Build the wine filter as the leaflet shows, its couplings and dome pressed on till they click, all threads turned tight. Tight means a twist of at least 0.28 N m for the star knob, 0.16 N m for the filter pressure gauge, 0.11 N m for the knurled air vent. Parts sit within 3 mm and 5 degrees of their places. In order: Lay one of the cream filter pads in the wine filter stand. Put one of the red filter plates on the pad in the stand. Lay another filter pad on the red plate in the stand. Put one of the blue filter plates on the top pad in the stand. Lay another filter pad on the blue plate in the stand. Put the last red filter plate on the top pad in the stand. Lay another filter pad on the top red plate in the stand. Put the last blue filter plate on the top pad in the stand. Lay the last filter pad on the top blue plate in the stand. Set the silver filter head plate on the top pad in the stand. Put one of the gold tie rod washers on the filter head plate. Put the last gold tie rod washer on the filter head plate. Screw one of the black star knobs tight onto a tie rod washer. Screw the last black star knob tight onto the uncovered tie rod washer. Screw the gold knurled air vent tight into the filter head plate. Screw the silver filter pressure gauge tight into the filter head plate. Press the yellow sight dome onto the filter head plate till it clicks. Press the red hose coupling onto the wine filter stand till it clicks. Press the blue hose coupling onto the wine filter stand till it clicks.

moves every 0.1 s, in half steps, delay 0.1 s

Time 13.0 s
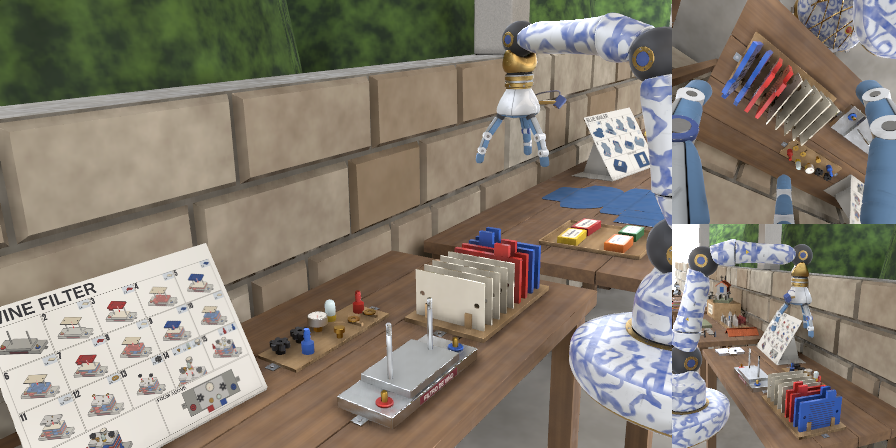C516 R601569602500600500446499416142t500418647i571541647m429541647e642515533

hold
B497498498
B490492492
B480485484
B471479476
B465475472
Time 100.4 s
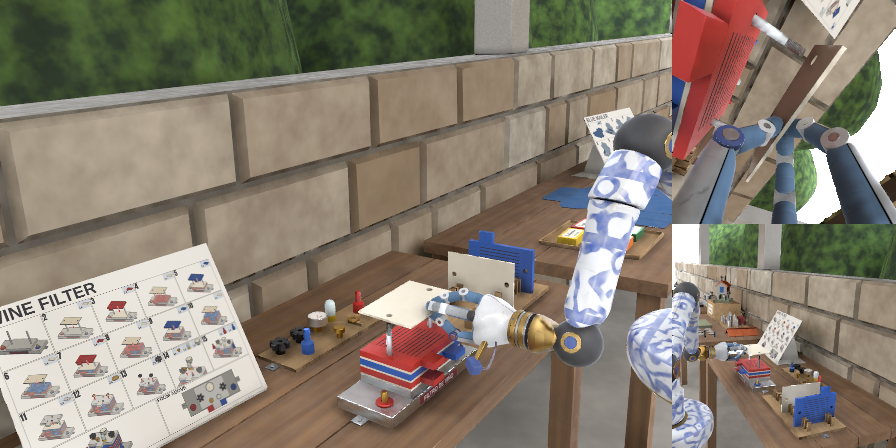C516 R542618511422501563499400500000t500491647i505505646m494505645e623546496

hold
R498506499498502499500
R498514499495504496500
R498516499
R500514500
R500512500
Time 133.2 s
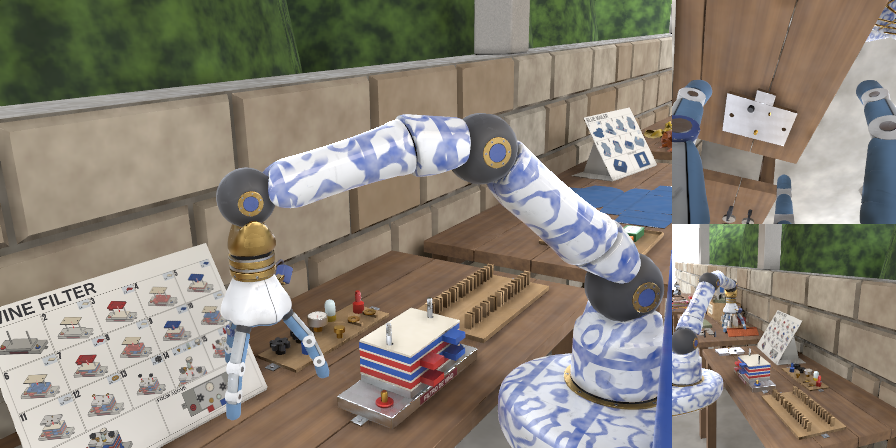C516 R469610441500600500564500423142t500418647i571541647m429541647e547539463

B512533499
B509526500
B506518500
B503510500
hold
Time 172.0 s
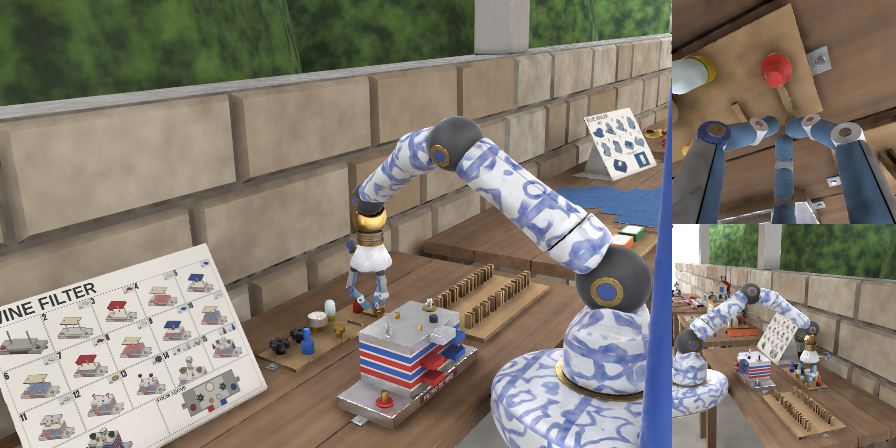C516 R517644584500600500600500496008t500486643i509505642m490506642e556541520

R504436384500492500500t500495503i506503504m495503504
R505440377499484497500t500500501i500500501m501500501
R505442377499478497500t500498501i502501501m498501501
R505442376499476497500t500502499i497498499m502498499
R504458412498484499500t500498501i504502502m497501502
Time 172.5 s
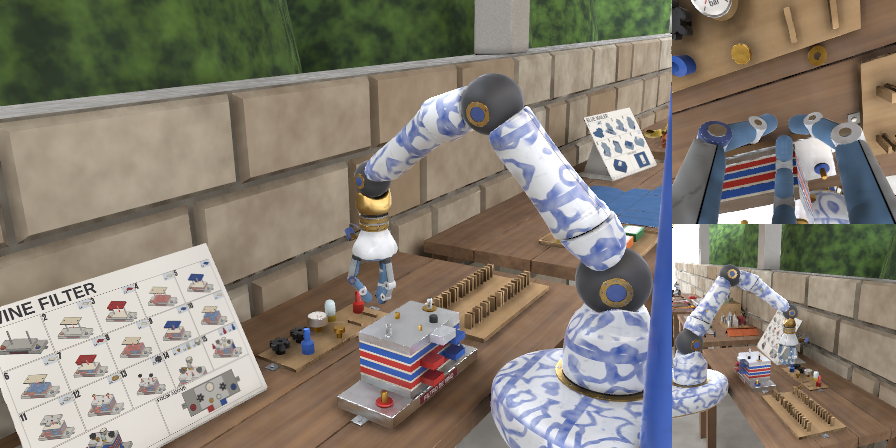C516 R518628554499600501600501509015t500483646i512507645m487508645e569524499

R502480462498492499500
hold
hold
R501500498
R500492504500500500500t500494500i505503500m495503500
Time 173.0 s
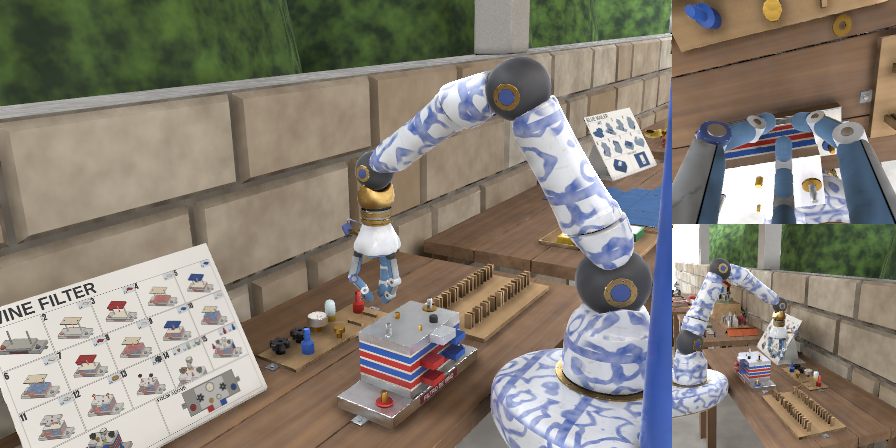C516 R518624546500600500599500514020t500482646i516509647m485509647e572523497

R499480514t500492500i507504500m493504500
R498472538500502500500m494504500
R496476571500506500500
R495492595500510500500
R496512604500514500500
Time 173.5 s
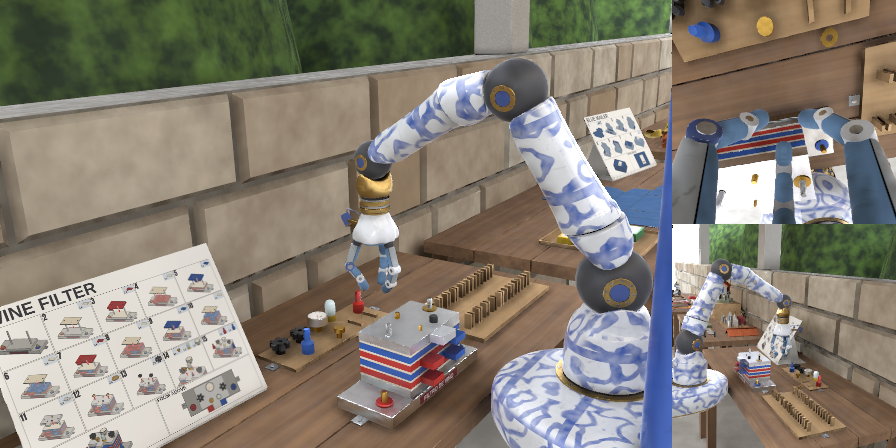C516 R518619556500600500599500512035t500474646i522513647m478513647e568525503

R498528604500516500500
R499540603500518500500
R499550596500516500500
R498556589502512501500
R498556572
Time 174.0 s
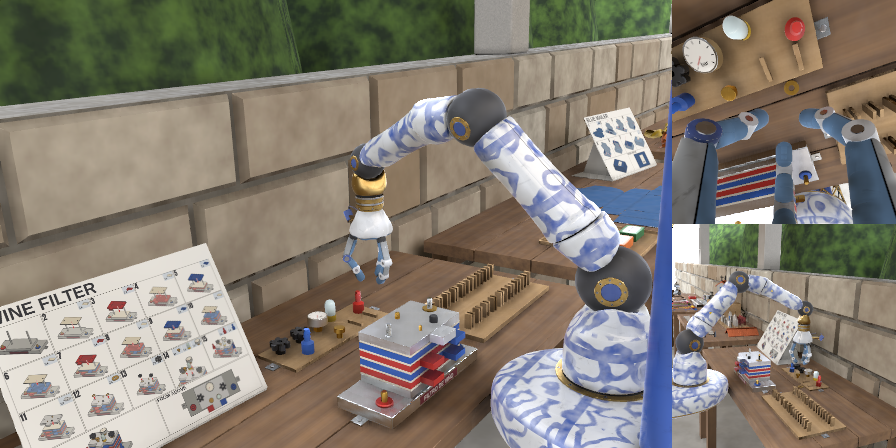C516 R517630584501600499600499497036t500474646i522513647m478513647e557540520

R498548544
R501532520
R500514506
hold
hold
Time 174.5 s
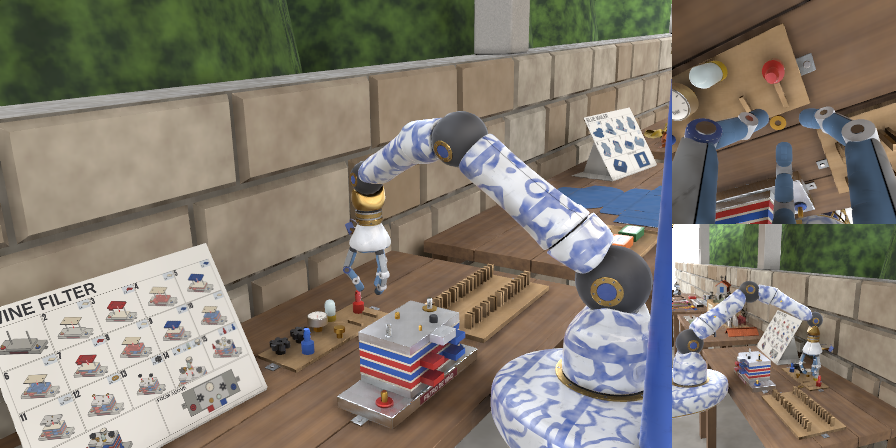C516 R517637590500600500600500496036t500474646i522513647m478513647e555545525

hold
R499490491501498498500t500504500i495497500m505497500
R499482480504496495500
R496482471511488487500t500504500i495497500
R494490466517480479500t500504500i495497500m505497500
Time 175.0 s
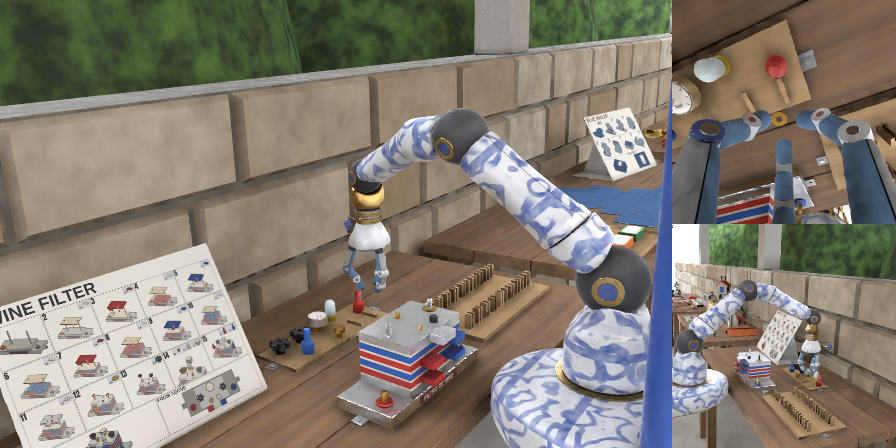C516 R516634587504600504600496500027t500478646i518510647m482510647e555543520

R492500465519476473500t500504500i495497500m505497500
R494508466520476471500t500504500i495497500m505497500
R495514468518476470500t500504500i495497499m505497499
R494520470516476470500t500504500i495497499m505497499
R497526473514476469500t500504500i495497500m505497500
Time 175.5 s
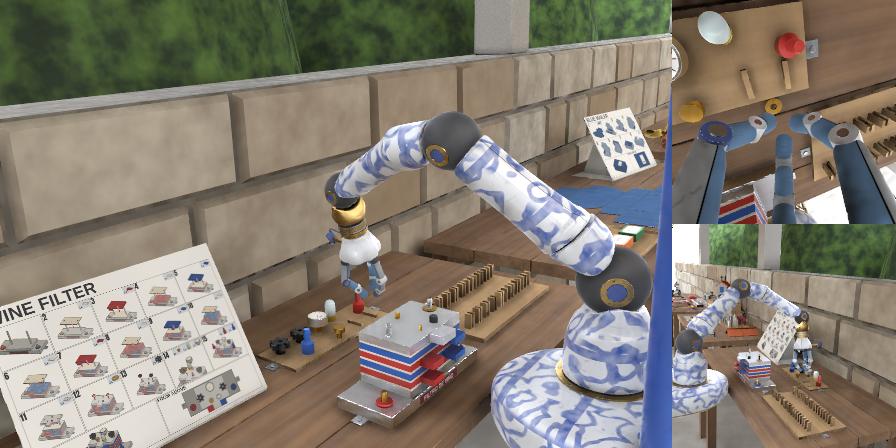C516 R516637579525594523594471519012t500484646i511506646m489507646e547544507

R499530476513478471500t500504500i496498500
R502534484510486480500t500504500i496498500m504498500
R505532491t500504500i495497500m505497500
R507520498t500505500
R503508499500500500500t500505500
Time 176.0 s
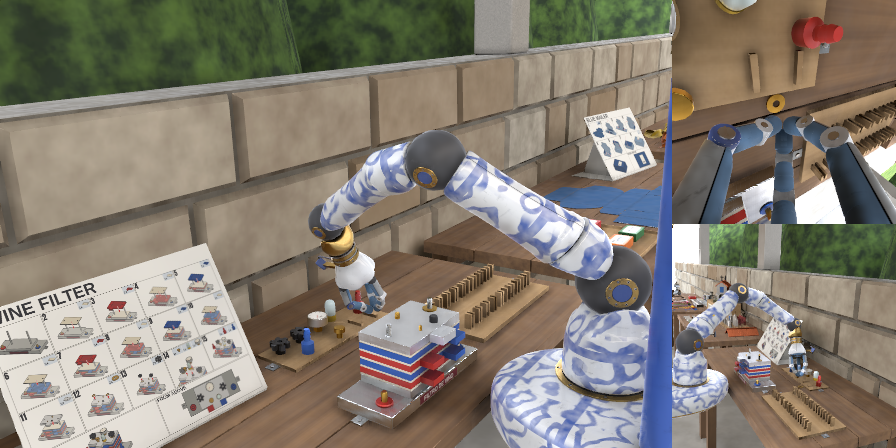C516 R517644576535588532586456526001t500490647i507503648m493503648e541549501

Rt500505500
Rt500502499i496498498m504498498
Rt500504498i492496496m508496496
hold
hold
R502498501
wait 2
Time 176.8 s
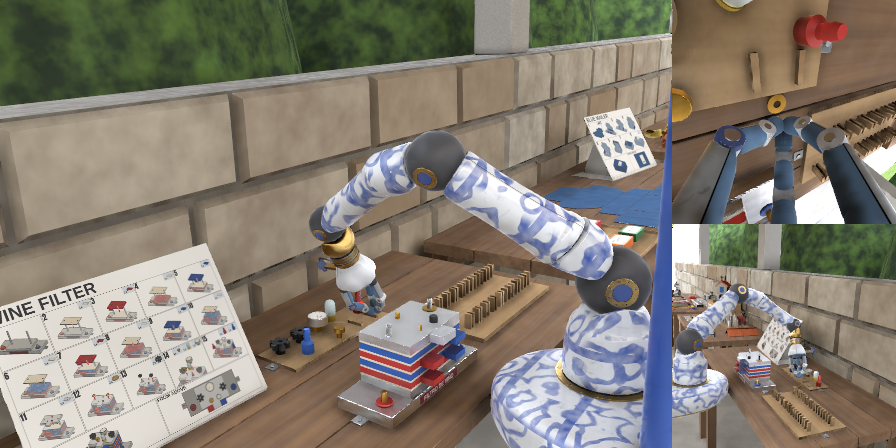C516 R517644576535588532586456526000t500492647i506503648m494503648e541549501

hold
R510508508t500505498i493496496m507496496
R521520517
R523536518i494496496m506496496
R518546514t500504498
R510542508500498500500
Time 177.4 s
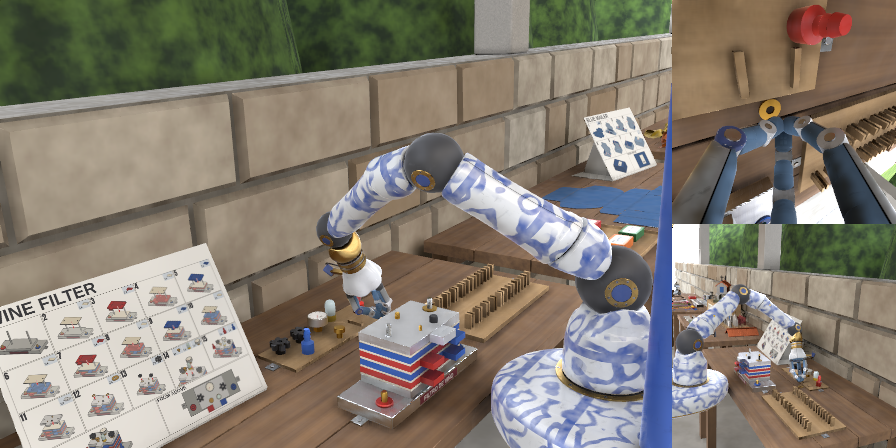C516 R521650579535588532586456526000t500492647i506503648m494503648e540552504

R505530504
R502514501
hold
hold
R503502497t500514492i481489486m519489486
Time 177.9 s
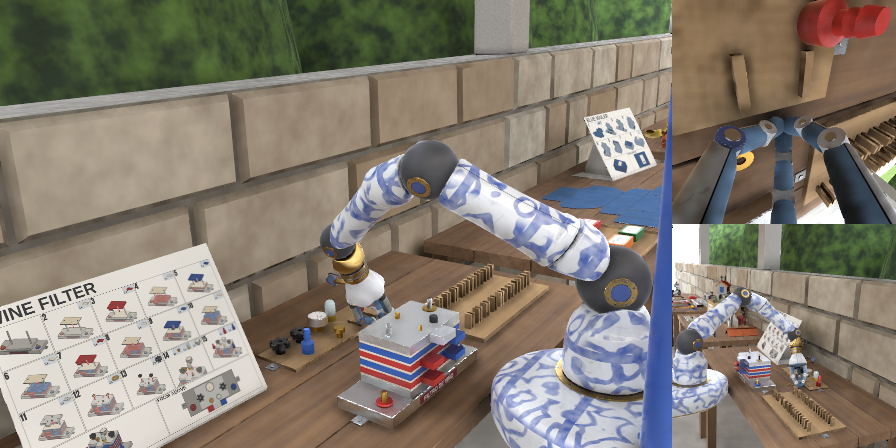C516 R521654579535588533586456526000t500492647i506503648m494503648e539553505

R506502496t500524483i469482471m531482471
R509502493t500527480i466481466m534480466
R509500493t500521486i473485476m527484476
R507498492t500514491i480489484m520488484
R507498492t500507495i488494491m512492491
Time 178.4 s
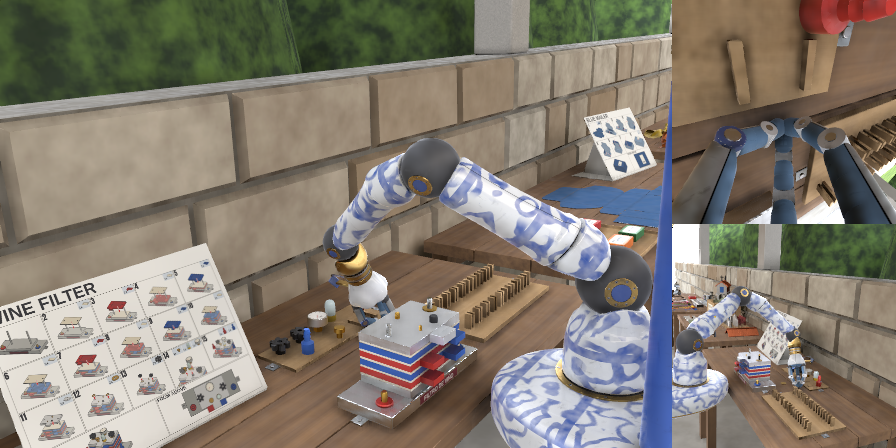C516 R523655578535588533586456526000t500493646i505503646m495503647e540552503

R504492495t500500499i496498498m503497498
R503484499497500501500i497499498m502497498
R502476501489500511500t500501499
R501472503481500521500
R501472503477500527500
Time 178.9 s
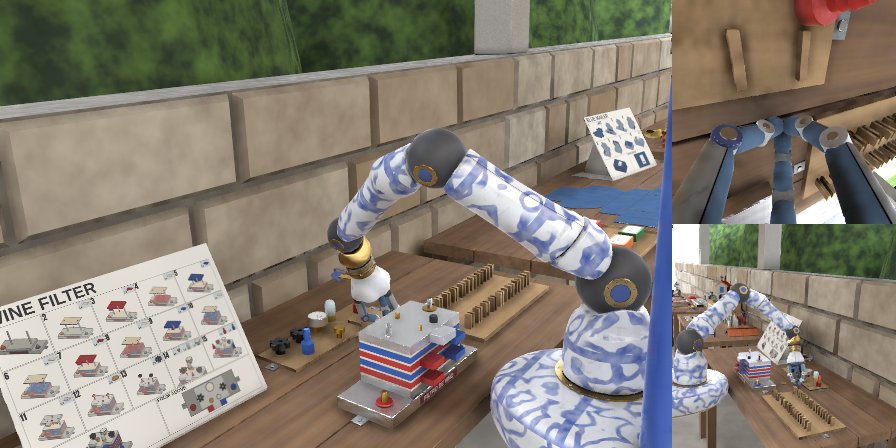C516 R524650577527593525589467530000t500491646i506503646m493502647e545546506

R499474504474500528500i496498498
R500476504471500530500
R501476503471502530500
R501476503477502525500t500501500i500501500m499500500
R500478500482500519500
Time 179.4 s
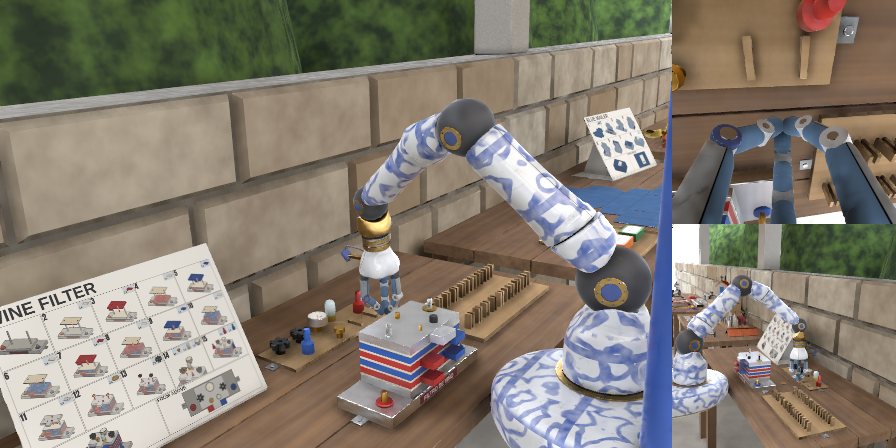C516 R523644577505600505594494533000t500491646i507503646m493502647e558538517

R500486500489500511500
Rt500502500m501500500
Rm501499500
Rt500503500i499499500
Rt500500499i501500500m499500499
Rt500503498i496497497m505496496
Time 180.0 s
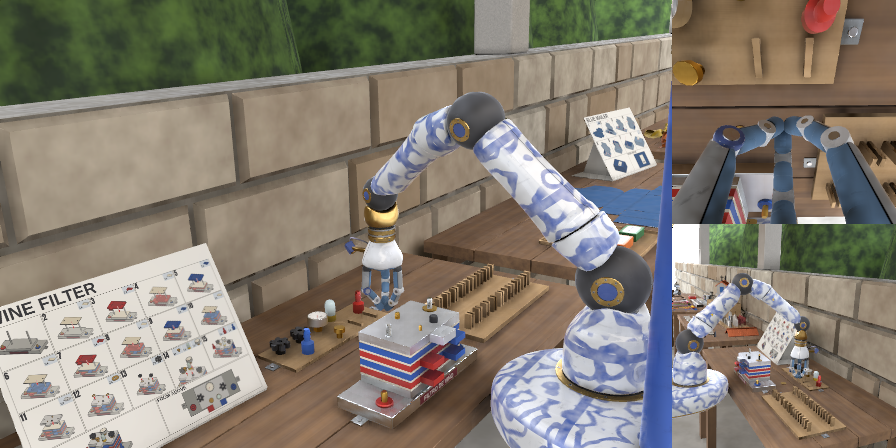C516 R523643577500600500594500534000t500492646i507504646m493503646e561537519

Rt500499499i499499498m501498498
Rt500483505i516508505m484508505
Rt500455508i536520508m463520507
Rt500444504i551529504m449530504
Rt500447496i546527498m455527498
Rt500470495i531518495m469519495
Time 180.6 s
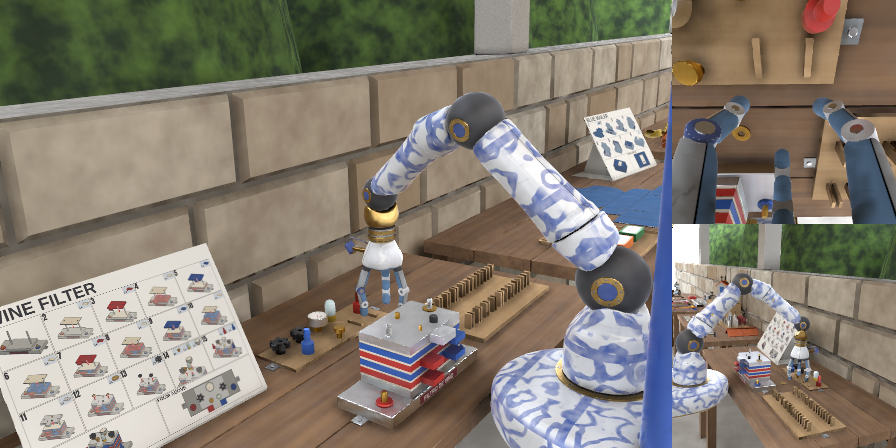C516 R523643577500600500594500534120t500429651i558533652m442532652e561537519

Rt500482495i520512494m481512494
Rt500492497i510506496
hold
R499496497t500509499i497498499m504499499
R499488491t500515500i491495499m510495499
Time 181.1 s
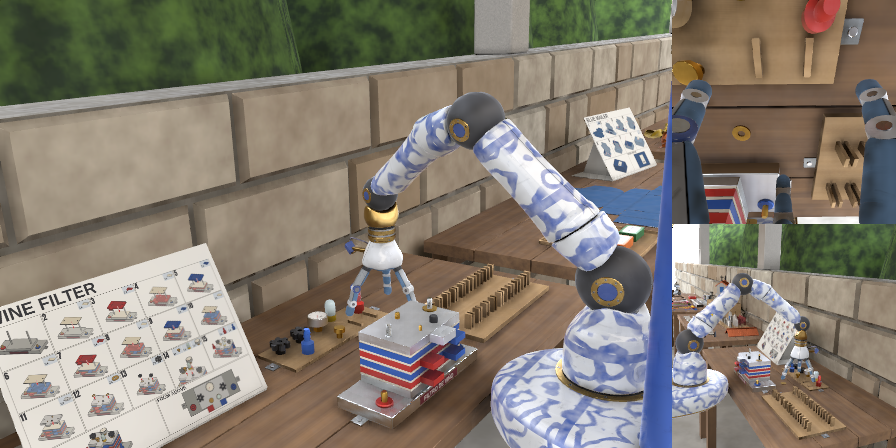C516 R522642577500600500594500534142t500420647i570540648m429540647e561537519

R500482483500494500500i490495499m510495499
R499482476500488500500t500508499i492496499m508496499
R497486473500482500500t500505499i491495499m509495499
R498490471500476500500t500504500i490495500m510494500
R498494471500474500500t500504500i490494500m511494500
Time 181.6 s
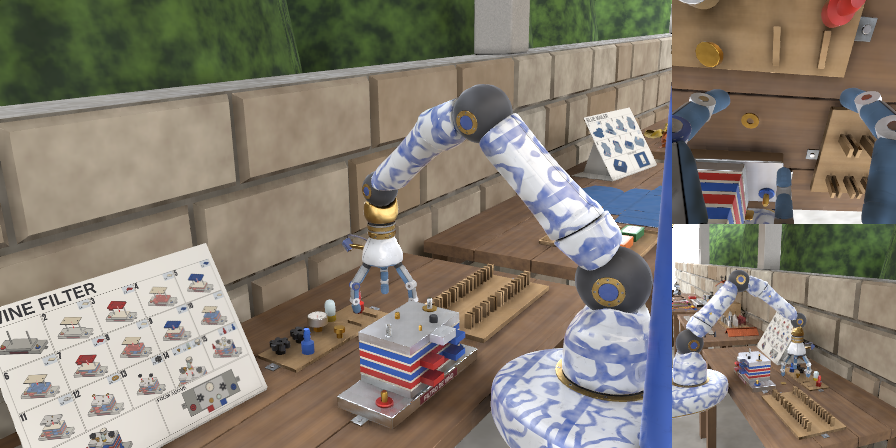C516 R522639571500600500589500545111t500436646i555532647m445531646e564533515

R497498473498474499500t500506500i489494500m511494500
R497502475498474499500t500507500i490494500m511494500
R497504473500472500500t500508500i490494500m511494499
R497506473500474500500t500508500i490494496m511494495
R497508473500474500500t500508500i490494492m510494491
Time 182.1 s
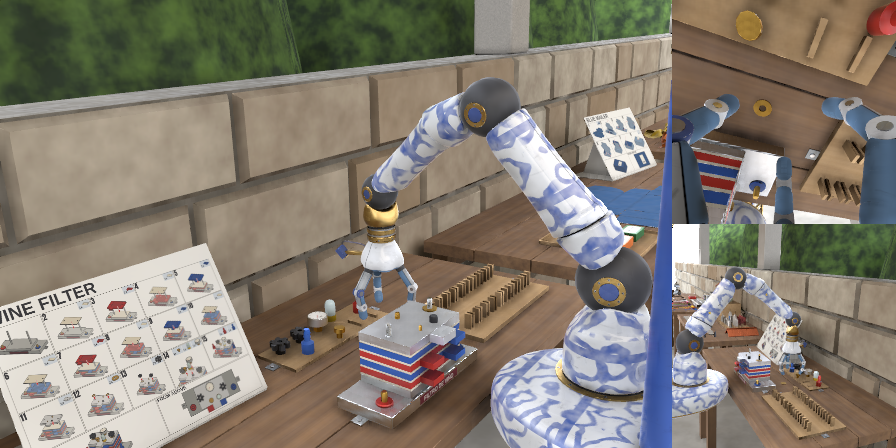C516 R521639563500600500575500566076t500448647i538522645m464521644e565530513

R497510475500476500500t500508500i490494489m511494488
R497512473500478500500t500510497i489494490m510494491
R499516476500484500500t500512492i495497494m504498495
R497522480t500512489i497498497m503498498
R499520485t500512489i498499498m502499499
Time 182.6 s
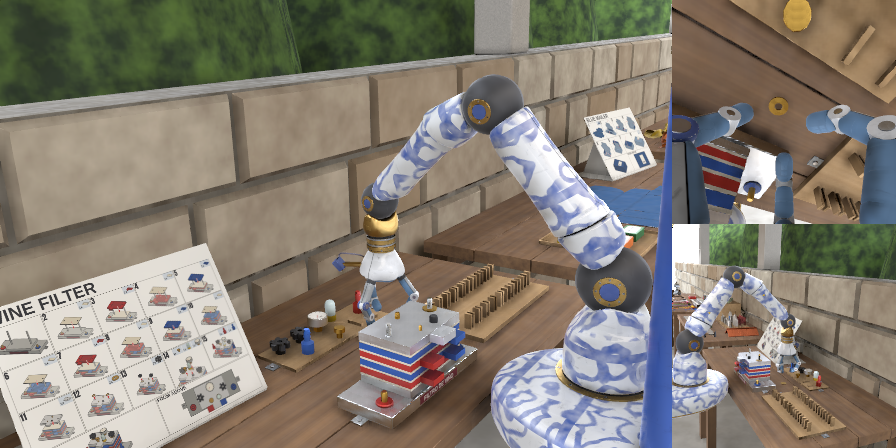C516 R521644557500600500565500576048t500465637i527515633m474515633e565530511

R498510493t500509495i498499498m504497498
Rt500507500i489494494m512493494
Rt500496502i499499500m500499500
Rt500498498m497502501
Rt500500497i504502503m494503503
